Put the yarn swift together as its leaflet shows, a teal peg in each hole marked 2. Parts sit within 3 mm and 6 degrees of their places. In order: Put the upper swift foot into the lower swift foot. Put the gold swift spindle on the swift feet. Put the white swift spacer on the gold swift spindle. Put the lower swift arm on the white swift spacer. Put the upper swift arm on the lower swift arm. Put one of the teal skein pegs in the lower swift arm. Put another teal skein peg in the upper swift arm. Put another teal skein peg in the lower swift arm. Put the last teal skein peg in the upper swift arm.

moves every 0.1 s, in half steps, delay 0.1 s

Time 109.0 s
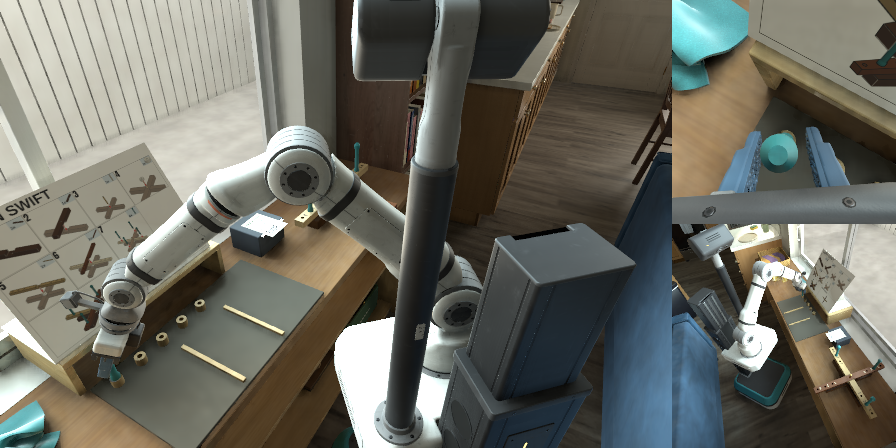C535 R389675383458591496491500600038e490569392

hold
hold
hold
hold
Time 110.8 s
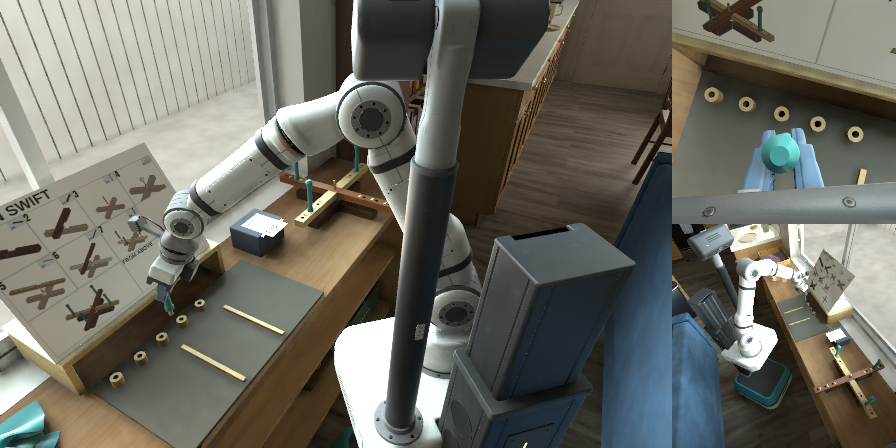C535 R416652411458591507518500598013e517551400

R585496591499526498500
R585500593501526497500
R583500592502526499500
R585500591502526499500
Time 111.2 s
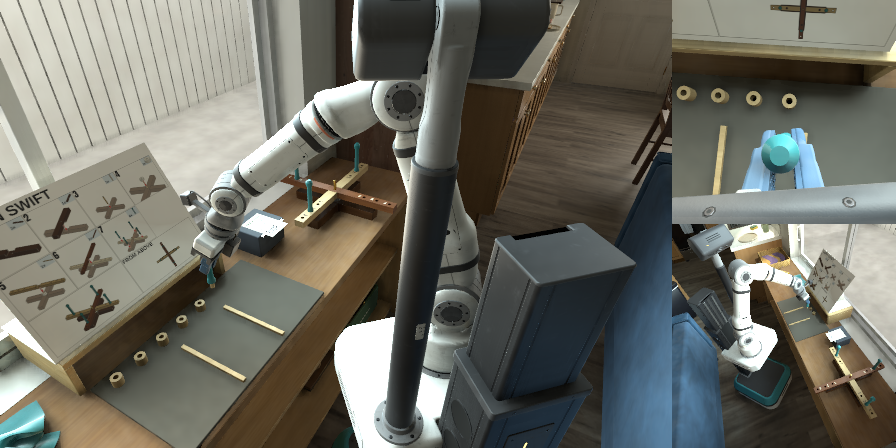C535 R434651431461591515536500593013e531546404

R585500593501524497500
R585502593499524498500
R585502593500526500500
R585500593502526499500
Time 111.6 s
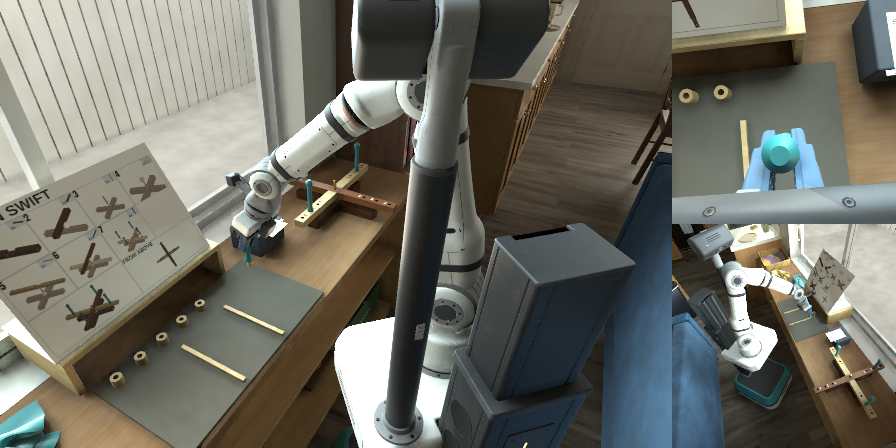C535 R452652450464591521552501585013e541543406

R585500593502526499500
R585500593501526497500
R587500592501526497500
R586500595502526499500
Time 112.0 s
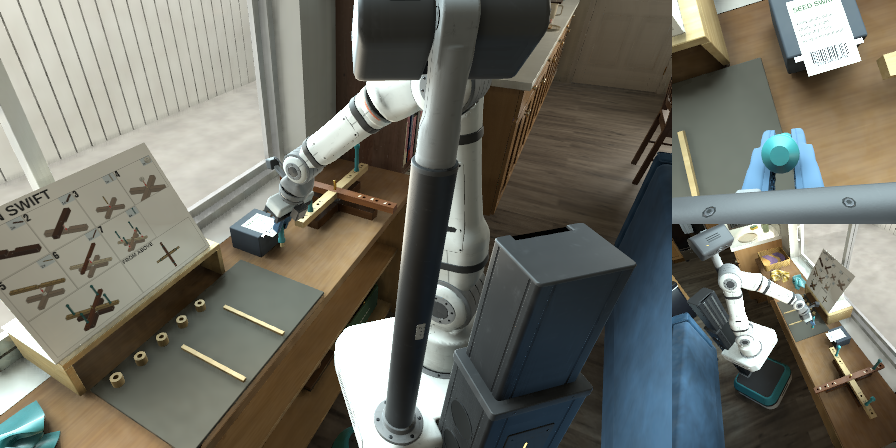C535 R471651469469591528567500574013e547542407

R586500595502526499500
R587500592501526497500
R587500592501526497500
R587500592500526500500
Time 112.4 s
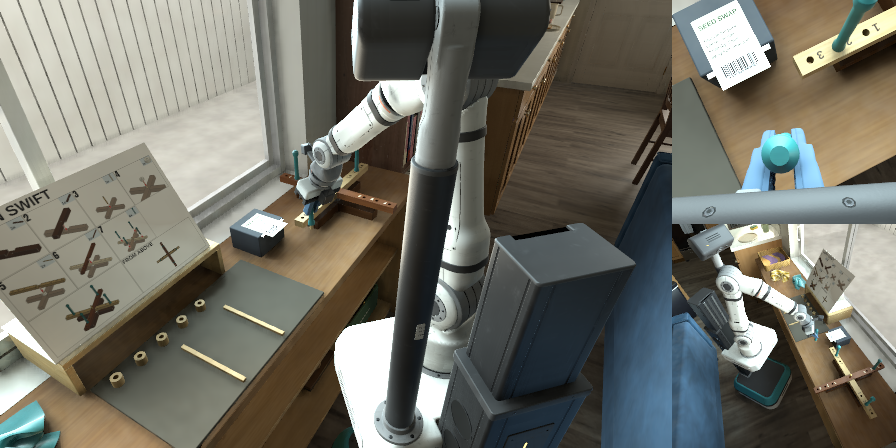C535 R489651489475591533580500560013e550542410

R586500595500526500500
R588502594501526497500
R587504592501526497500
R587508592502526499500
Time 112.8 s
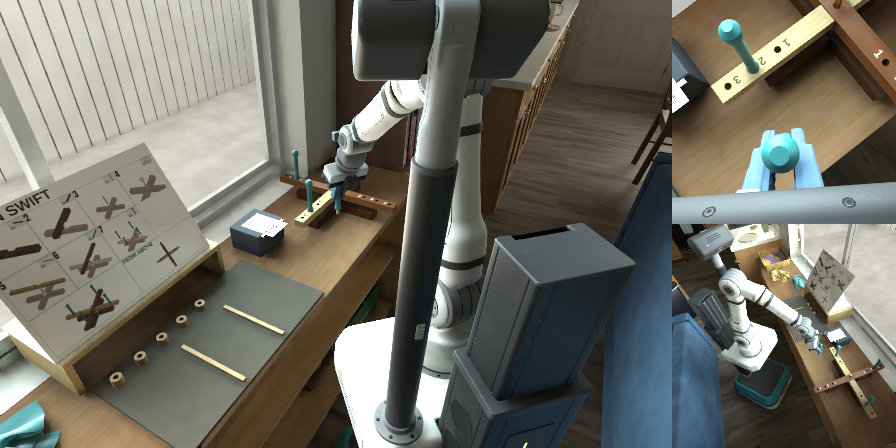C535 R508652508481591537590500545013e551543417

R587510592502526499500
R587514592502526499500
R584516589501524497500
R574516577499522498500
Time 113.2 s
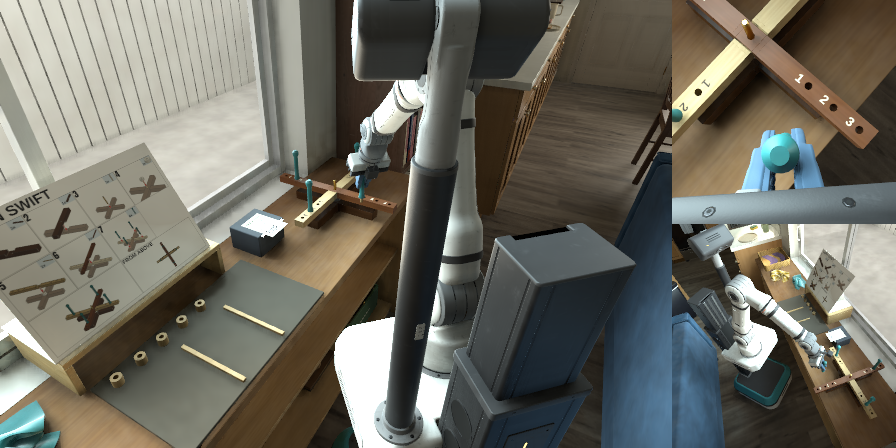C535 R526654527488591540596500527013e552546428

R559512563500518500500
R537508539502510499500
R516504518502504499500
hold
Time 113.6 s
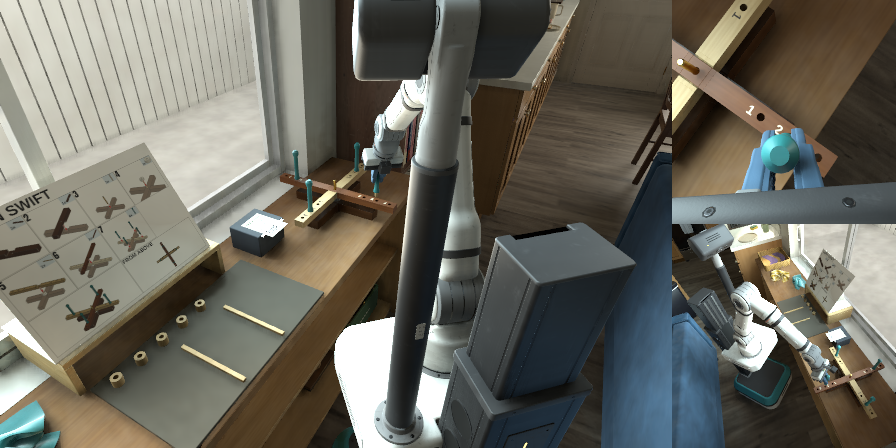C535 R537656538493591541599500517013e553550438

R501500502
hold
hold
hold
R500512500
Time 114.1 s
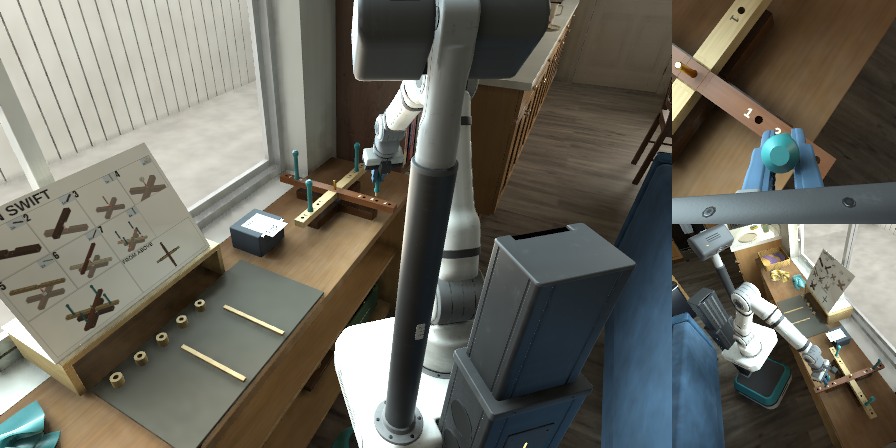C535 R537656539493591542599500517013e553550439

R500522500
R500526500
R502520499
R502516499
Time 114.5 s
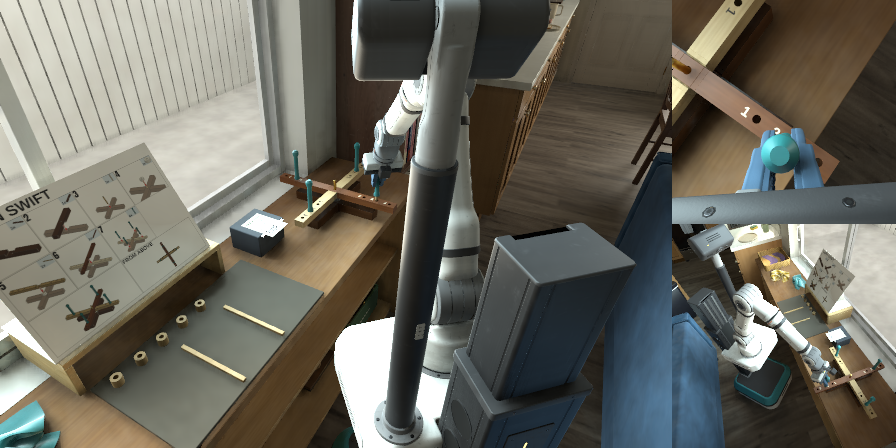C535 R537661539493591542599500517013e553551441

R500518500
R500518500
R500516500
R501510497
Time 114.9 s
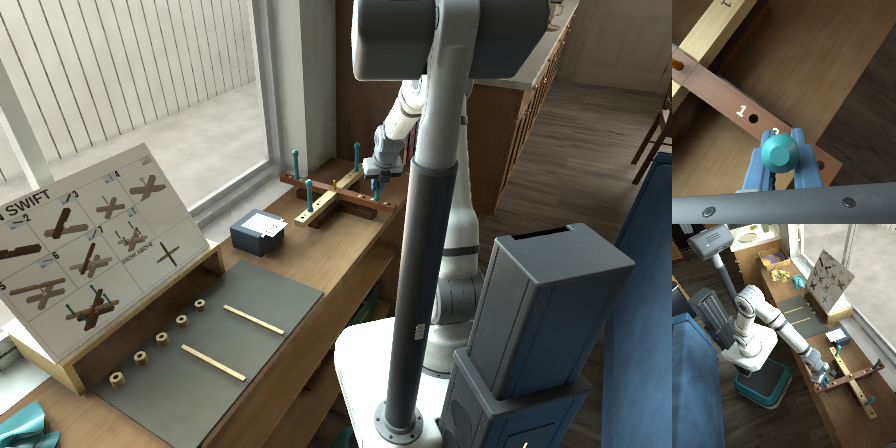C535 R537665539493591542599500517013e553552443

R503504497
hold
hold
hold
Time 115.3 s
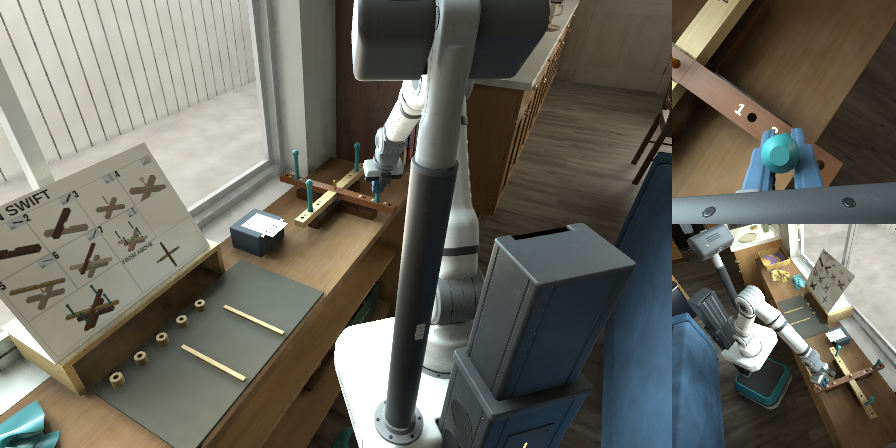C535 R538665538493591542599500517013e553552443

hold
R500498500500500500525
hold
hold
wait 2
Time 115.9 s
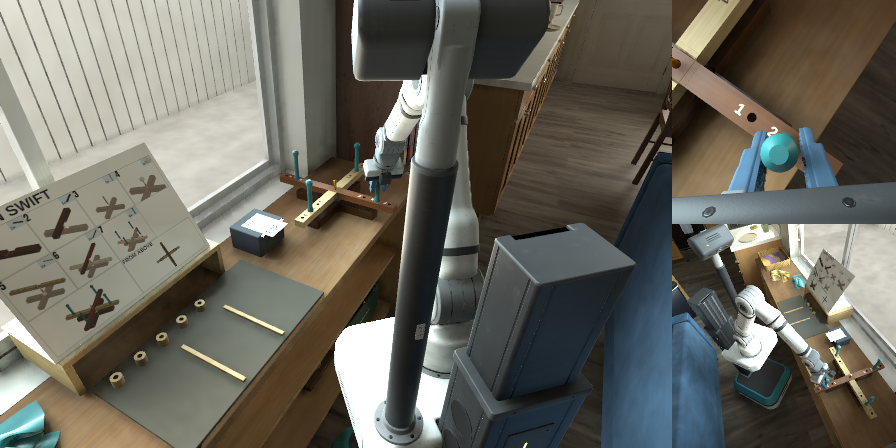C535 R538665538493591542599500517031e553552443

R500500500
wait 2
R501476489
R504446478500500500505
R506412465
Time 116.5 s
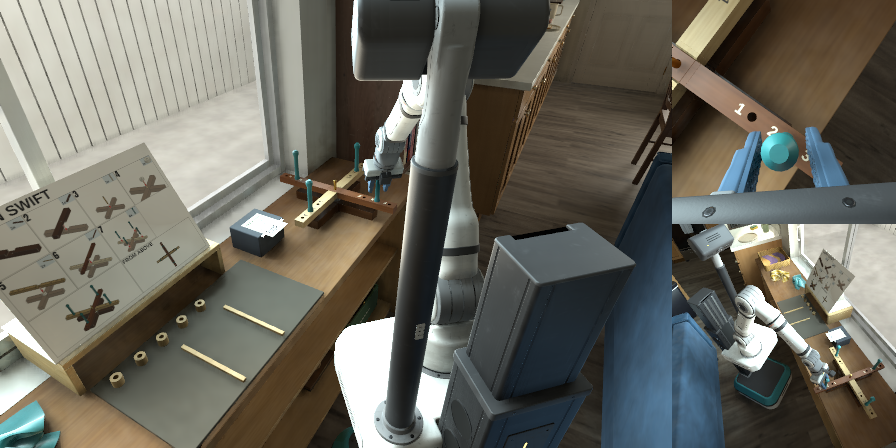C535 R538664538493591542599500517038e553551442

R508394458500500500524
R509384453
R507388456497500499518
R506410465
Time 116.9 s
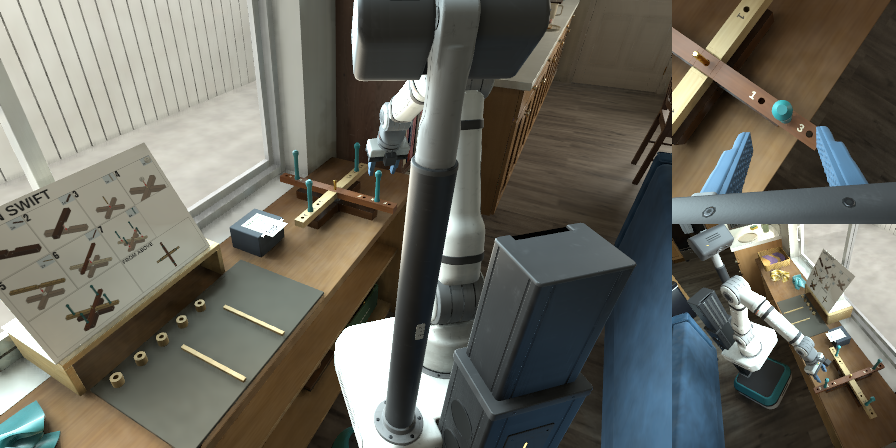C535 R539642529493590542599500517060e556545424

R503436476
R502466487
hold
hold
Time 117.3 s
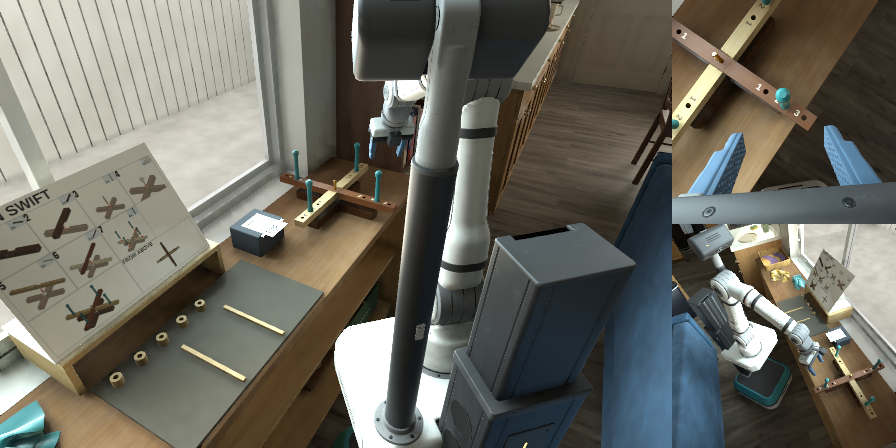C535 R540628523493591541599499517069e558542413

hold
hold
hold
hold
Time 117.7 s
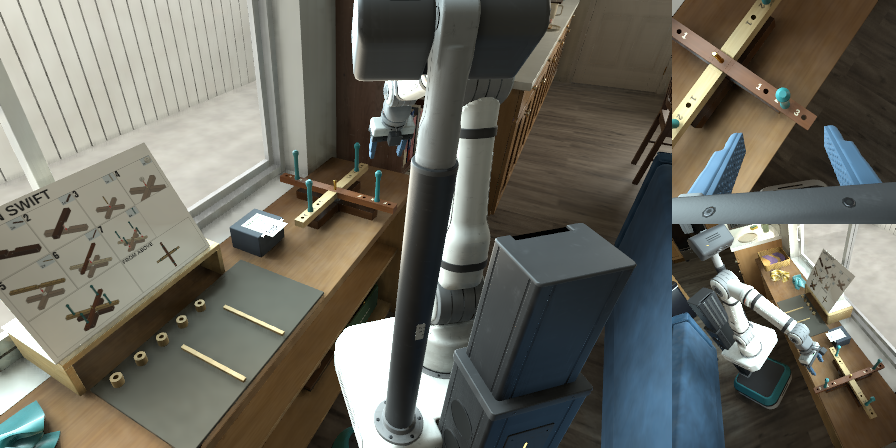C535 R540628523493591541599499517069e558542413

hold
hold
hold
hold
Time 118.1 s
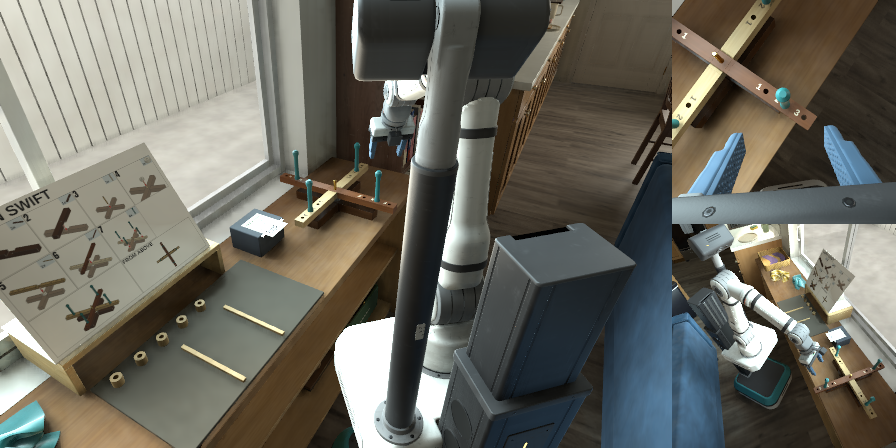C535 R540628523493591541599500517069e558542413

done
